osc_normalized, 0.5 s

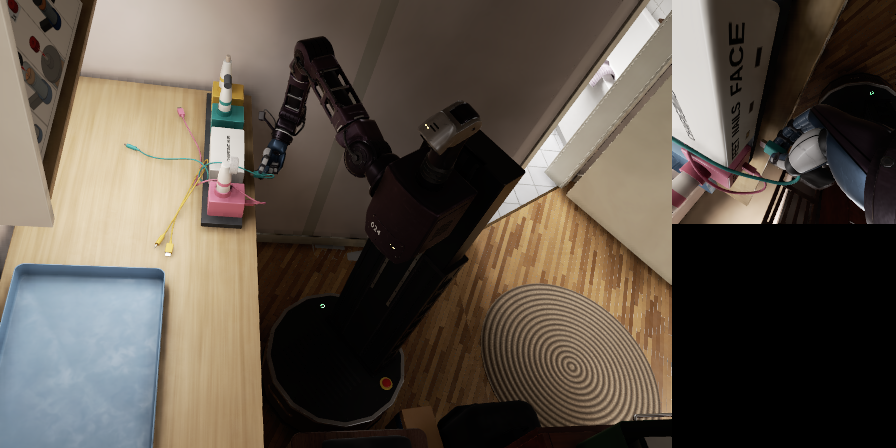R 156 -428 45, 83 56 1, 4 -4 -100, 6, tips 13 29 104, 20 48 105, 7 46 105, -9 36 47, -18 35 43. Base. Camera 947 383 1290, -54 -34 -77, -74 62 24

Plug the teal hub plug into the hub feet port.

[0.054, -0.053, -0.008, -0.050, -0.065, 0.015, 1.00, 0.000, 0.000, 0.000, 0.000, 0.000, 0.000, 0.000, 0.000, 0.000, 0.000, 0.000, 0.000, 0.000, 0.000, 0.000, 0.000, 0.000, 0.000]
